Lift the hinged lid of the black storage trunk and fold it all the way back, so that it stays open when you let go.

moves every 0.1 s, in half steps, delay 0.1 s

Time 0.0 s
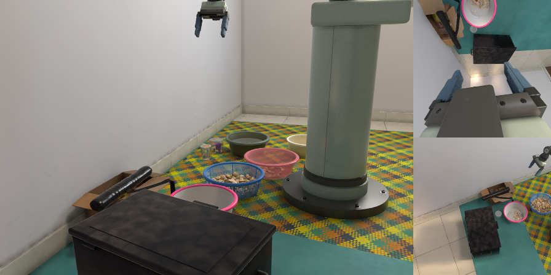C516 R501505613481588456594503467094e537452639

hold
R493504492501496502500
R482512480500492506500
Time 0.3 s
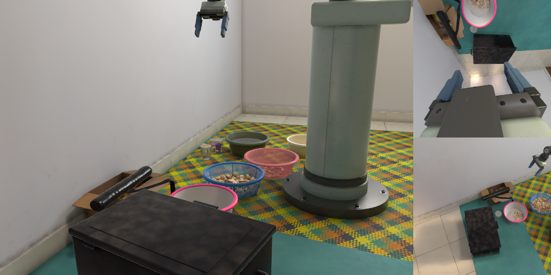C516 R501505613481588456595504468094e536452638

R464526463500486513500
R448542443501478518497
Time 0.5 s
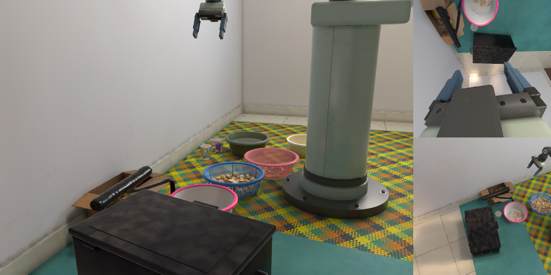C516 R497508609480587455596508473094e534455635

R444550431502472520500
R445554427502472520500
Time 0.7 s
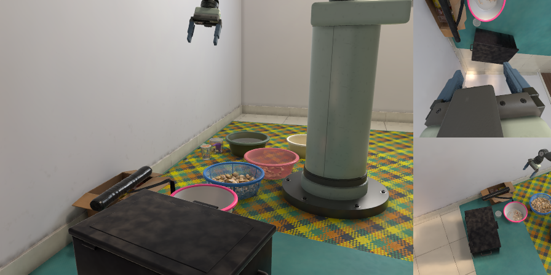C516 R491513601478586454597516483091e528460630

R451556427502474522500
R456562423502474522497
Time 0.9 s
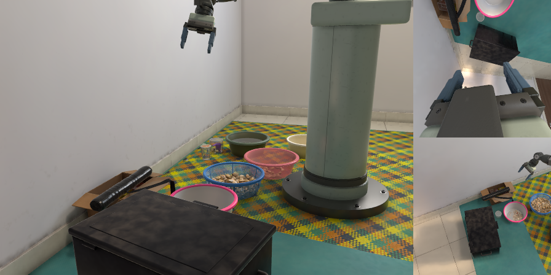C516 R485520593476584452597524493091e523466624

R465566423504474522500
R471568423504476520500
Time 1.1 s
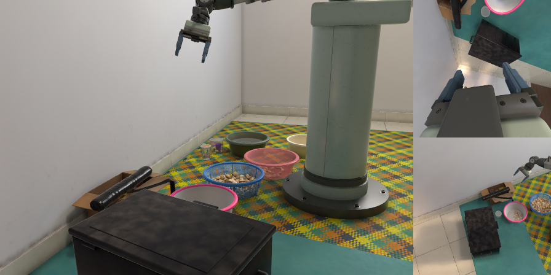C516 R481527584474583451595532503088e520473617

R478568427504476520500
R487570427504476520500
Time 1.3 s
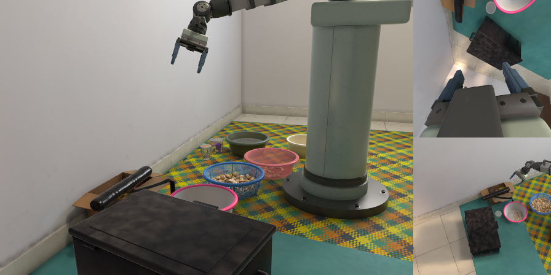C516 R478535576472582450591539513088e518481610

R495574426504478520500
R499578427504478520497
